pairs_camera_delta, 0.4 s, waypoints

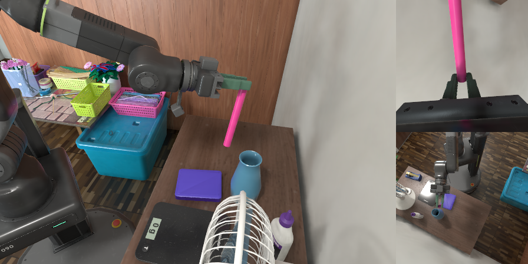R 106 -115 586, 95 5 29, -23 -51 83, 18. Camera 639, -1 -77 -64

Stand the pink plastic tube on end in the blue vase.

position x=+24 y=+28 z=-55 rotation rx=+8.9 ry=+15.0 rz=-2.6 grip=-18
